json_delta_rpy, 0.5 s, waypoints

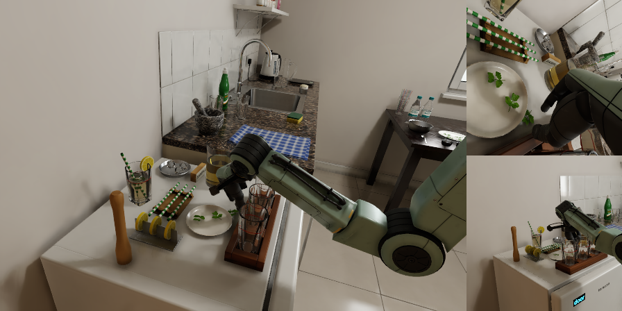R 547 -179 47, -22 -22 -95, 70 -72 0, 16, tips 20 32 149, 20 81 150, 8 52 90, -13 48 80. Camera 407 459 527, 22 -87 -45, -95 -29 9

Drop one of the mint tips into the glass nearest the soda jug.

{"arm": {"position": {"x": 5.3, "y": 5.1, "z": -18.2}, "rotation": {"roll": 0.0, "pitch": -0.1, "yaw": -0.5}, "grip": 0.13, "thumb": {"thumb_x": 0.1, "thumb_y": 0.4, "thumb_z": 0.1}, "index": {"index_x": 0.3, "index_y": 0.3, "index_z": -0.3}, "middle": {"middle_x": -0.1, "middle_y": 0.0, "middle_z": 0.1}, "ring": {"ring_x": 0.0, "ring_y": 0.0, "ring_z": 0.1}}}
